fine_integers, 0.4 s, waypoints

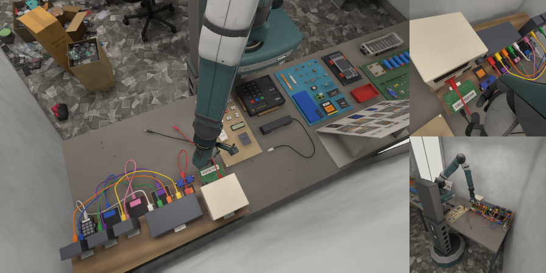R 342 -224 953, -8 51 -86, 26 -82 -51, 5, tips 17 32 107, 18 62 108, 6 43 74. Base. Camera 520 -355 1690, -33 18 -93, 40 92 3
34176,-22438,95333,-25753,-3662,76,520,1743,3229,10669,1789,6206,10822,596,4293,7428,0,0,0

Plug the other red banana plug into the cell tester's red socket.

31513,-23102,95493,-23949,-8580,2721,516,1735,3177,10640,1748,6179,10838,590,4312,7461,-1,0,1
